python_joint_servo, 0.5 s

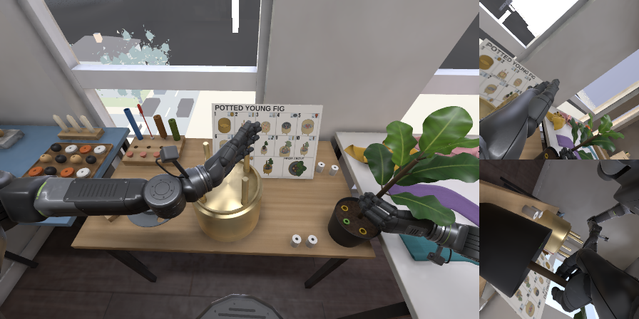R joints 82 83 -129 94 -156 -56 132, 405 -348 178, 91 38 -17, -39 92 0, 14, tips 13 33 122, 19 60 125, 3 64 125, -12 58 121, -28 63 109. L joints 69 48 -92 131 148 30 10, 386 -41 366, -1 -100 0, -100 1 0, 30, tips 55 -104 74, 26 -144 97, 5 -153 102, -17 -145 98, -40 -123 85. Torso joints 314. Base. Head 3 46. Camera 84 3 684, 67 4 -74, 5 -100 0
right.servo_j([1.439, 1.451, -2.250, 1.643, -2.723, -0.969, 2.305])
right.gripper.move(0.014)
right.move_thumb(0.013, 0.033, 0.122)
right.move_index(0.019, 0.060, 0.125)
right.move_middle(0.003, 0.064, 0.125)
right.move_ring(-0.012, 0.058, 0.121)
right.move_little(-0.028, 0.063, 0.109)
left.servo_j([1.205, 0.837, -1.614, 2.278, 2.575, 0.530, 0.168])
left.gripper.move(0.030)
left.move_thumb(0.055, -0.104, 0.074)
left.move_index(0.026, -0.144, 0.097)
left.move_middle(0.005, -0.153, 0.102)
left.move_ring(-0.017, -0.145, 0.098)
left.move_little(-0.040, -0.123, 0.085)
torso.move(0.314)
base.move(0.000, 0.000, 0.000)
head.move(0.052, 0.803)

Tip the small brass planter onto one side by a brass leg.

right.servo_j([1.423, 1.593, -2.245, 1.725, -2.835, -0.993, 2.331])
right.gripper.move(0.040)
right.move_thumb(0.014, 0.020, 0.124)
right.move_index(0.020, 0.074, 0.125)
right.move_middle(0.004, 0.074, 0.126)
right.move_ring(-0.012, 0.074, 0.121)
right.move_little(-0.028, 0.076, 0.110)
left.servo_j([1.204, 0.838, -1.614, 2.278, 2.574, 0.530, 0.169])
base.move(0.000, 0.000, -0.001)
